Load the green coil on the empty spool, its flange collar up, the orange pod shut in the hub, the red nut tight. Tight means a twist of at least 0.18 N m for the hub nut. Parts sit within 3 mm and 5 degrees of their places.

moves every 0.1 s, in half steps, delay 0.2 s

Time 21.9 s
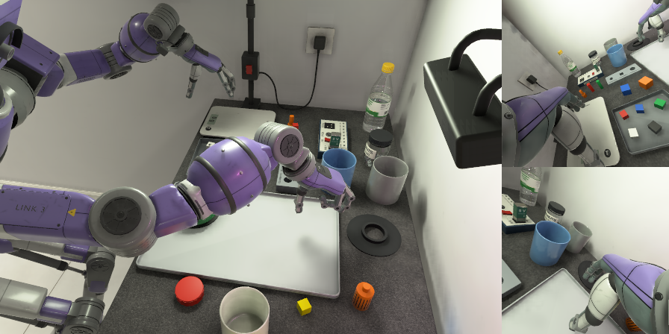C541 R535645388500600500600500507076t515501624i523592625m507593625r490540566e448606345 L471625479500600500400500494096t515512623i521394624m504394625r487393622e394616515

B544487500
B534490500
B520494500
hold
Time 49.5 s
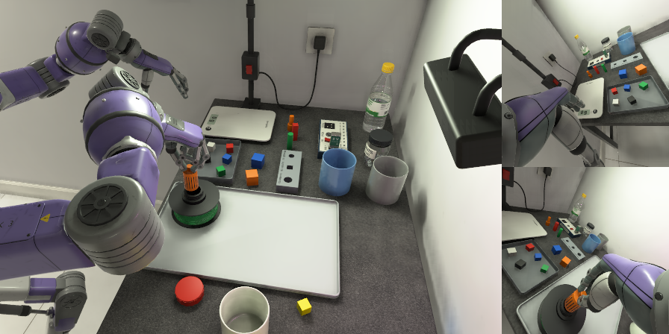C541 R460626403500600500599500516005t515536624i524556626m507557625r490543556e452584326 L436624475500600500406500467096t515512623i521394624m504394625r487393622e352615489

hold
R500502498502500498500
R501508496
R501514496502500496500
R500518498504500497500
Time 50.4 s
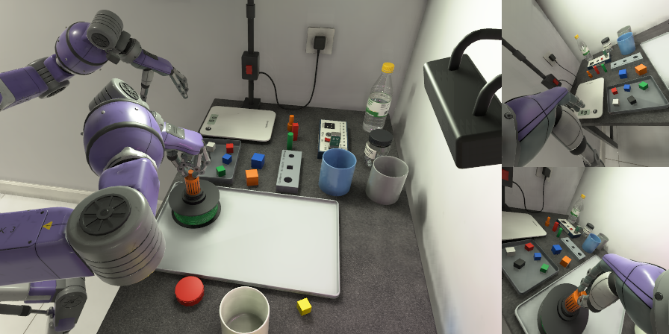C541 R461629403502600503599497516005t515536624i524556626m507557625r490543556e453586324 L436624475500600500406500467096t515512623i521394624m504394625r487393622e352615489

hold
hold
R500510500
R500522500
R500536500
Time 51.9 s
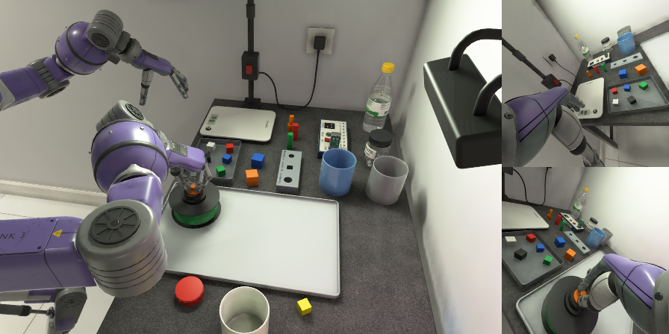C541 R461640403502600503599497516005t515536624i524556626m507557625r490543556e453592324 L436624475500600500406500467096t515512623i521394624m504394625r487393622e352615489

Rt500499500i500502500m500502500
Rt500498500i500503500m500503500
Ri500503500m500503500
Rt500493500i500509500m500508500r500498504
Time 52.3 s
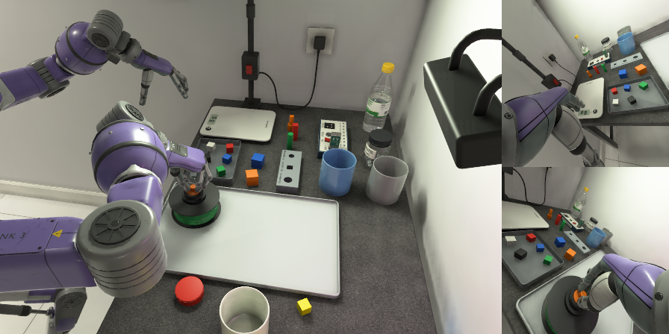C541 R461641403502600503599497516008t515534625i524557626m507558625r490543556e453592324 L436624475500600500406500467096t515512623i521394624m504394625r487393622e352615489

Rt500493500m500508500r500497506
Rt500494499i500506499r500497507
Rr500499506
hold
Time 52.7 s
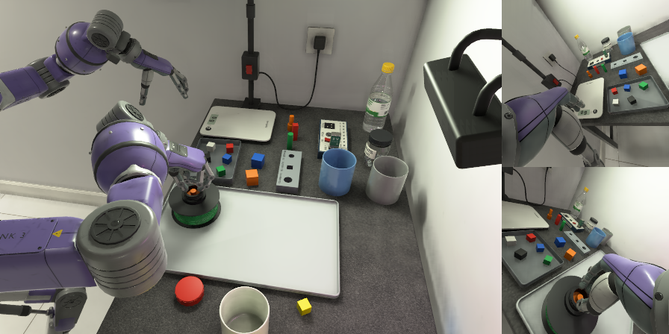C541 R461641403502600503599497516022t515528625i524566626m507566625r490541559e453592324 L436624475500600500406500467096t515512623i521394624m504394625r487393622e352615489

R500498500t500498500i500503500m500502500
R500488500t500492500i500508500m500508500r500500501
R501480494t500487500i500513500m500513500
R501484478500506500500t500484500i500516500m500516500
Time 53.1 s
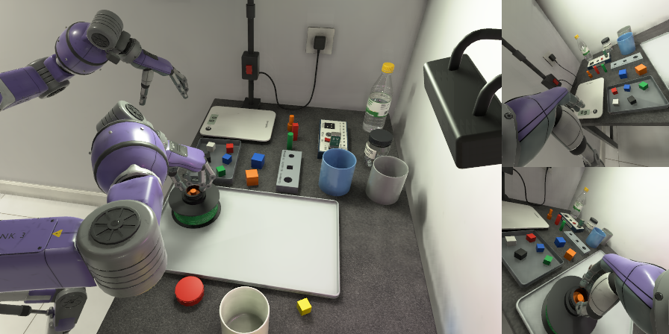C541 R461641403502600503599497516027t515526624i524568625m507568625r490540565e453592324 L436624475500600500406500467096t515512623i521394624m504394625r487393622e352615489

R501494458500512500500t500483500i500517500m500517500
R503504432498518502500
R505512412498522502500
R507520402498526502500
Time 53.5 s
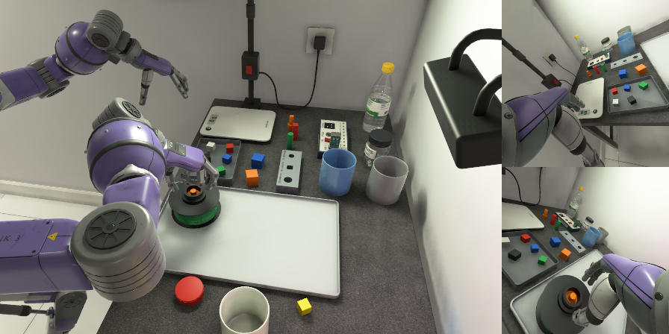C541 R461638398503600503599497512064t514508624i524587625m507587626r490540566e453591320 L436624475500600500406500467096t515512623i521394624m504394625r487393622e352615489

R505524400498528502500
R505526400498528502500
R505526400498526502500
R505528402498526502500
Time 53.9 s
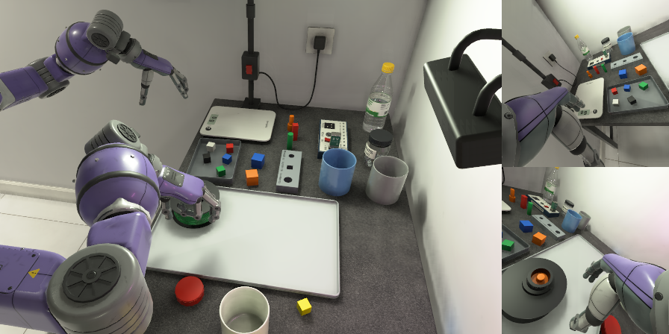C541 R462641378502600501600498494076t514502624i524592625m507593625r490540566e451593305 L436624475500600500406500467096t515512623i521394624m504394625r487393622e352615489

R504528408498526502500
R504528424500522502500
R504526440500518502500
R503520462498512502500
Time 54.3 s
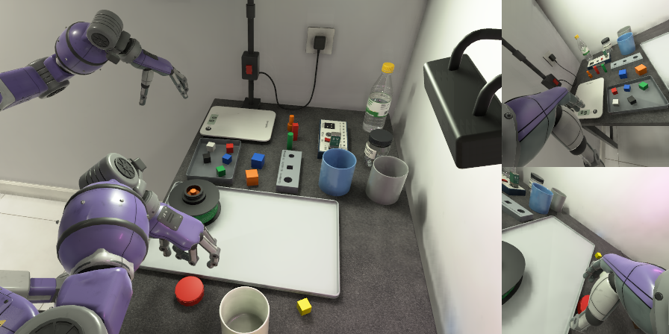C541 R463647357501600500597499474076t514502624i524592625m507593625r490540566e445596288 L436624475500600500406500467096t515512623i521394624m504394625r487393622e352615489

R501514480498506500500
hold
hold
R500506500
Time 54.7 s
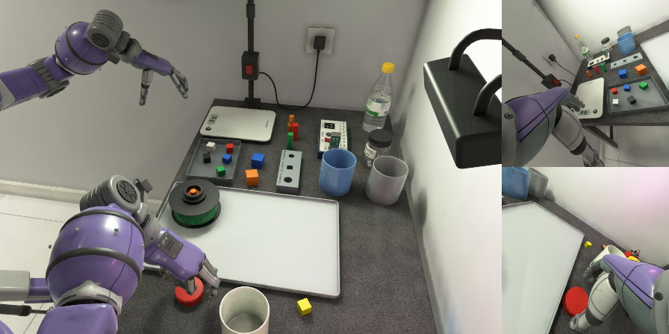C541 R463652348500600500594500465076t514502624i524592625m507593625r490540566e441598281 L436624475500600500406500467096t515512623i521394624m504394625r487393622e352615489

R500514500e502498502
R500522500
R500526500
R500522500
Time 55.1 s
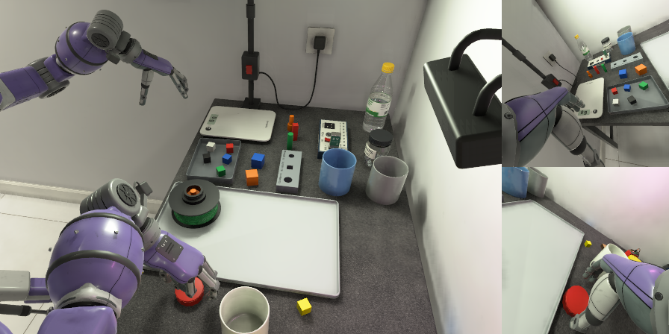C541 R463653347500600500594500465076t514502624i524592625m507593625r490540566e441598281 L436624475500600500406500467096t515512623i521394624m504394625r487393622e352615489

R500514500
hold
hold
hold
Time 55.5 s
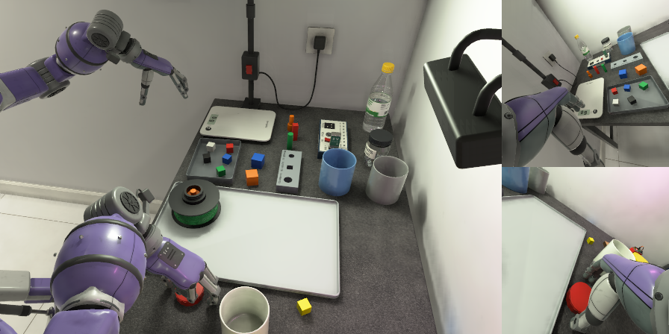C541 R463658348500600500594500465076t514502624i524592625m507593625r490540566e441600282 L436624475500600500406500467096t515512623i521394624m504394625r487393622e352616489

Rt501506500i500494500m500495500
hold
Rt500506500i500494500m500495500
Rt500505500i500494500m500495500
Rt500505500i500494500m500495500
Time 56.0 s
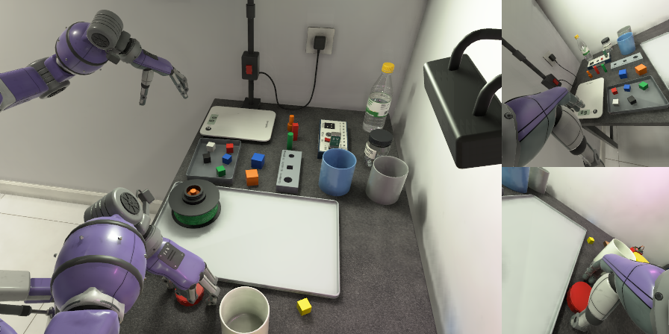C541 R463658348500600500594500465070t515505624i524589625m507590626r490540566e441600282 L436624475500600500406500467096t515512623i521394624m504394625r487393622e352616489

Rt500505500i500495500m500495500
Rt500504500i500495500m500495500
Rt500504500i500495500m500495500
Rt500499500i499500500m500495500
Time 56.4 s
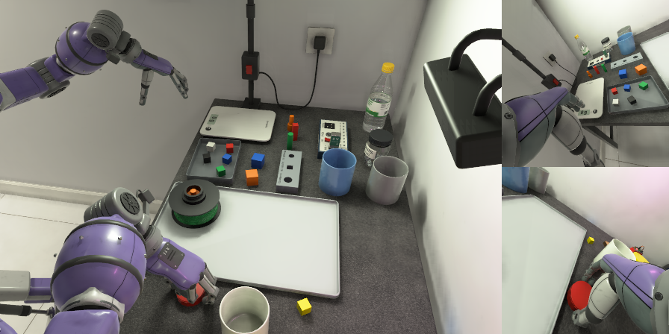C541 R463658348500600500594500465055t515512624i524581625m507583626r490540566e441600281 L436624475500600500406500467096t515512623i521394624m504394625r487393622e352616489

Ri500501500m500494500
Rt500504500i500498500m500498499
Rt501513499i500494500m500497499r500500498
Rt501521497i499491499m499494498r500500497
